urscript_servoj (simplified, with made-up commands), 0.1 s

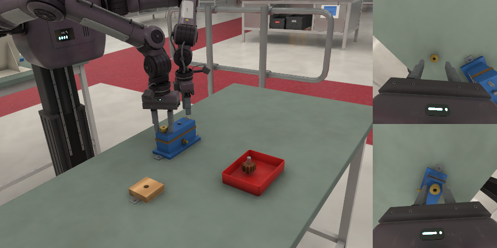R joints 103 -10 -124 75 -57 21 55, 477 76 96, 0 0 -100, -85 -53 0, 37. L joints 95 68 -119 119 -67 -11 14, 365 294 63, 0 0 -100, 82 -57 0, 54. Torso joints 830. Base. Camera 1230 -542 552, -66 63 -42, 71 70 -6
right: servoj([1.7944, -0.1662, -2.1723, 1.3114, -0.9984, 0.3645, 0.9538])
right: rq_move(170)
left: servoj([1.6513, 1.1928, -2.0843, 2.0852, -1.1685, -0.1881, 0.2440])
left: rq_move(130)
set_torso([0.830])
set_base([0.000, 0.000, 0.0000])

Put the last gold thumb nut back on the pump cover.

right: servoj([1.8008, -0.1743, -2.1889, 1.3110, -0.9807, 0.3737, 0.5018])
left: servoj([1.6491, 1.1924, -2.0856, 2.0835, -1.1654, -0.1893, 0.2421])
set_base([0.000, 0.000, 0.0002])
